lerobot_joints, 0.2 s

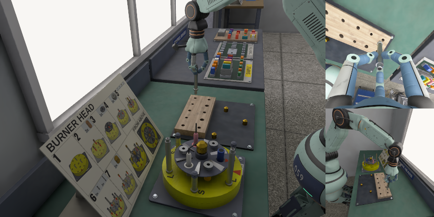R joints 55 33 79 7 63 59, 326 -470 1027, 0 -1 -100, -46 -89 0, 9, tips 0 -12 144, 11 6 144, -10 7 144. Torso joints 282. Base. Camera 542 529 1448, -5 -86 -51, -99 9 -5
{"j1.pos": 55.1, "j2.pos": 33.2, "j3.pos": 79.3, "j4.pos": 6.8, "j5.pos": 63.0, "j6.pos": 59.4, "grip.pos": 6, "thumb_x.pos": 0.0, "thumb_y.pos": -12.4, "thumb_z.pos": 144.2, "index_x.pos": 10.7, "index_y.pos": 5.9, "index_z.pos": 143.6, "middle_x.pos": -10.5, "middle_y.pos": 6.6, "middle_z.pos": 143.9, "t1.pos": 282.0, "forward.pos": 0.0, "left.pos": 0.0, "turn_left.pos": 0.0}

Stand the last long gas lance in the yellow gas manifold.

{"j1.pos": 52.5, "j2.pos": 27.2, "j3.pos": 86.3, "j4.pos": 6.6, "j5.pos": 61.8, "j6.pos": 62.0, "grip.pos": 16, "thumb_x.pos": 0.0, "thumb_y.pos": 12.8, "thumb_z.pos": 127.1, "index_x.pos": -20.1, "index_y.pos": -11.3, "index_z.pos": 117.4, "middle_x.pos": 20.2, "middle_y.pos": -11.8, "middle_z.pos": 116.8, "t1.pos": 282.0, "forward.pos": 0.1, "left.pos": 0.0, "turn_left.pos": 0.0}
